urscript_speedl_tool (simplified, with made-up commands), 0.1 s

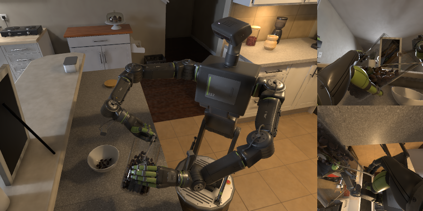R -24 603 589, 90 -1 -44, 16 94 30, 28, tips 15 25 124, 23 69 125, 6 68 125, -10 41 65, -21 39 58. L -65 648 454, -93 21 30, 34 79 51, 96, tips 18 14 122, 19 -111 120, 3 -109 124, -13 -109 119, -28 -103 103. Camera 1727, 0 60 80, 100 0 0

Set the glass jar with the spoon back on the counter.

right: speedl(in_tool([0.000, 0.000, 0.000, 0.00, 0.00, 0.00]), a=5)
right: rq_move(181)
right: set_thumb([0.000, 0.000, 0.000])
right: set_index([0.000, 0.000, 0.000])
right: set_middle([0.000, 0.000, 0.000])
right: set_ring([0.000, 0.000, 0.000])
right: set_little([-0.001, -0.001, 0.011])
left: speedl(in_tool([0.000, 0.000, 0.000, 0.00, 0.00, 0.00]), a=5)
left: rq_move(7)
left: set_thumb([0.000, 0.000, 0.000])
left: set_index([0.000, 0.000, 0.000])
left: set_middle([0.000, 0.000, 0.000])
left: set_ring([0.000, 0.000, 0.000])
left: set_little([0.000, 0.000, 0.000])
